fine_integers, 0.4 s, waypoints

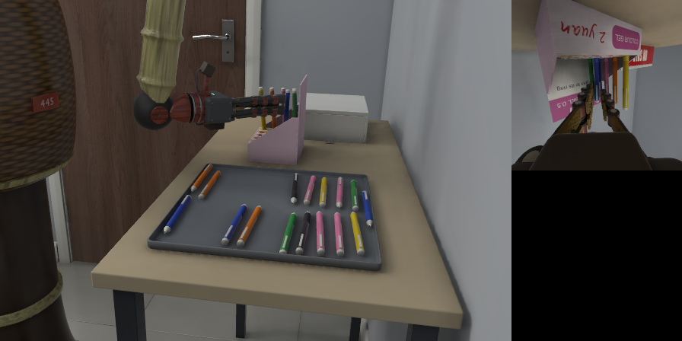R 511 362 117, 63 78 -4, -78 63 0, 14. Base. Camera 893 -656 347, -36 87 -34, 92 39 2
51129,36164,11688,-7062,14909,6860,1441,0,0,0

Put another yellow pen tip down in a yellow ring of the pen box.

51836,29699,11820,-10830,16550,5920,1440,-35,20,2
